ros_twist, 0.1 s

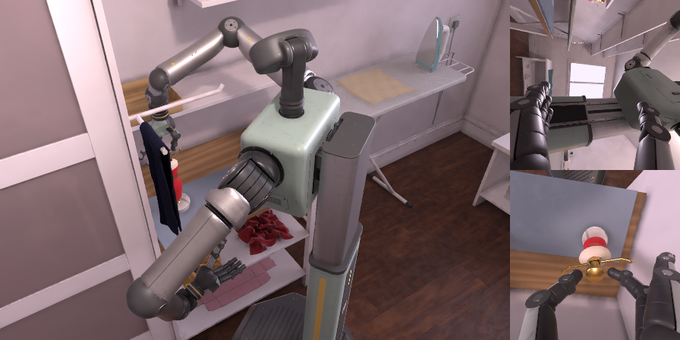R 573 -74 1026, 0 0 -100, 34 94 0, 37, tips 0 -28 144, 23 94 137, 0 27 146, -23 95 135. L 195 140 865, -32 -90 30, 19 25 95, 126, tips 0 76 145, 23 -74 147, 0 -74 147, -23 -74 147. Base. Camera -319 948 2004, 35 -69 -63, -90 -44 -2

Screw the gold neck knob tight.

right_twist: {linear: {x: -0.004, y: 0.002, z: -0.001}, angular: {x: -0.01, y: 0.03, z: 1.97}}
right_gripper: {position: 0.038}
right_thumb: {thumb_x: 0.000, thumb_y: 0.000, thumb_z: 0.000}
right_index: {index_x: 0.000, index_y: 0.009, index_z: -0.009}
right_middle: {middle_x: 0.000, middle_y: 0.000, middle_z: 0.000}
right_ring: {ring_x: 0.000, ring_y: 0.000, ring_z: 0.000}
left_twist: {linear: {x: 0.000, y: 0.000, z: 0.000}, angular: {x: 0.00, y: 0.00, z: 0.00}}
left_gripper: {position: 0.126}
left_thumb: {thumb_x: 0.000, thumb_y: 0.000, thumb_z: 0.000}
left_index: {index_x: 0.000, index_y: 0.000, index_z: 0.000}
left_middle: {middle_x: 0.000, middle_y: 0.000, middle_z: 0.000}
left_ring: {ring_x: 0.000, ring_y: 0.000, ring_z: 0.000}
cmd_vel: {linear: {x: 0.000, y: 0.000}, angular: {z: 0.00}}
